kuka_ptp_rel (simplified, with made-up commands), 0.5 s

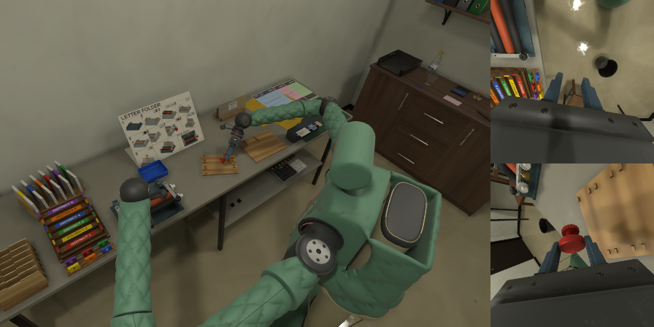R joints 67 66 -75 119 -75 58 20, 661 -217 917, 3 64 -77, 41 -70 -58, 46. L joints 102 73 -88 122 -80 100 -73, 612 405 1105, -1 0 -100, -85 53 1, 36. Torso joints 634. Base. Camera 107 756 2052, 29 -63 -72, -86 -50 9

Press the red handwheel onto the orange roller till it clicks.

R: PTP_REL {A1 -1.31, A2 -11.20, A3 -0.40, A4 -1.41, A5 -13.55, A6 -12.79, A7 -13.24}
R: GRIP(35.9)
L: PTP_REL {A1 -0.01, A2 0.06, A3 -0.01, A4 0.10, A5 -0.03, A6 -0.04, A7 0.03}
